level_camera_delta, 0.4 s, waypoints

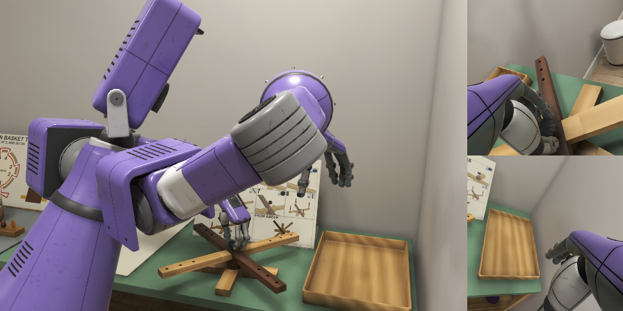R 181 318 934, 0 100 0, 76 0 65, 96, tips 15 -12 123, 21 106 124, 4 106 125, -13 107 122. L 0 602 1251, -1 100 0, -66 -1 75, 22, tips 16 -28 124, 25 -65 125, 6 -66 125, -10 -41 57. Base. Camera 699, 0 26 97, 100 0 0

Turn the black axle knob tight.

R500500501 L501503501499593499485t501472490i497514495m499514494r499499499 B500500500
